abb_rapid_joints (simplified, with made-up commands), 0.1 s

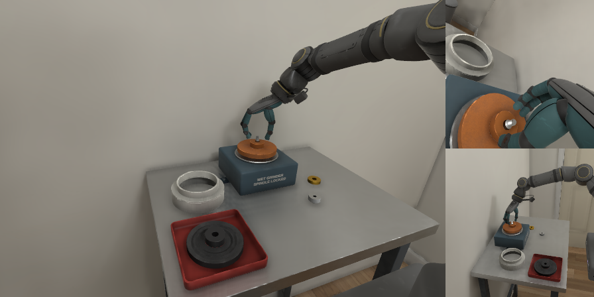R joints 43 51 46 71 0 54 -70, 592 -48 130, 0 0 -100, 58 81 0, 38, tips 12 13 104, 18 63 105, 3 63 105. Torso joints 579. Base. Camera 25 270 374, 85 -33 -41, -35 -94 2
MoveAbsJ [43.4,51.2,45.9,70.6,0.3,53.8,-69.8], v10, fine, tool0;
g_MoveTo 37.5;
Set_thumb [12.2,13.0,104.5];
Set_index [18.1,63.2,105.2];
Set_middle [3.2,63.1,105.5];
Set_torso [579.2];
Set_base [0.0,0.0,0.0];

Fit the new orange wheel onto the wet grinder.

MoveAbsJ [43.4,47.4,46.8,66.5,1.3,60.6,-67.6], v300, fine, tool0;
g_MoveTo 54.4;
Set_thumb [12.2,3.0,104.5];
Set_index [18.1,74.2,105.2];
Set_middle [3.2,74.1,105.5];
Set_base [0.0,0.1,0.0];
